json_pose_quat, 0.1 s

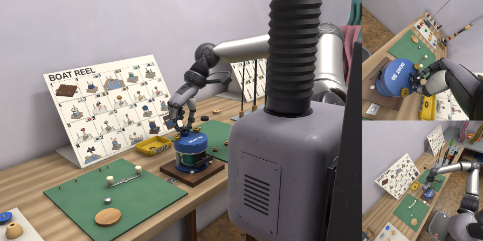R 412 -130 121, 0 -1 -100, 21 98 -1, 13, tips 12 21 104, 12 57 105, 6 36 62, -9 34 55. Base. Camera -158 409 429, 69 -64 -35, -69 -72 -5
{"arm": {"position": [0.412, -0.130, 0.121], "rotation": [0.002, -0.108, -0.994, 0.007], "gripper": 0.013, "thumb": [0.012, 0.021, 0.104], "index": [0.012, 0.057, 0.105], "middle": [0.006, 0.036, 0.062], "ring": [-0.009, 0.034, 0.055]}, "base": [0.000, 0.000, 0.000]}

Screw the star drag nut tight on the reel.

{"arm": {"position": [0.410, -0.130, 0.121], "rotation": [0.000, -0.353, -0.935, 0.004], "thumb": [0.014, 0.021, 0.104], "index": [0.012, 0.056, 0.105], "middle": [0.005, 0.036, 0.062]}}
